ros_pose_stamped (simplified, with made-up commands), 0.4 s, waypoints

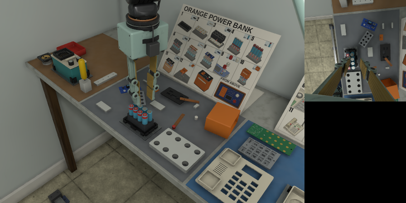R 737 -359 118, -1 1 -100, -23 -97 0, 42. Camera 261 115 643, 52 -57 -64, -73 -69 1
pose: {position: {x: 0.7367, y: -0.3593, z: 0.1176}, orientation: {x: -0.993, y: 0.115, z: 0.005, w: 0.003}}
gripper: {position: 0.0420}

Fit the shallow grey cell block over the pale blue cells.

pose: {position: {x: 0.8247, y: -0.4235, z: 0.0813}, orientation: {x: -0.947, y: 0.323, z: 0.001, w: -0.002}}
gripper: {position: 0.0581}
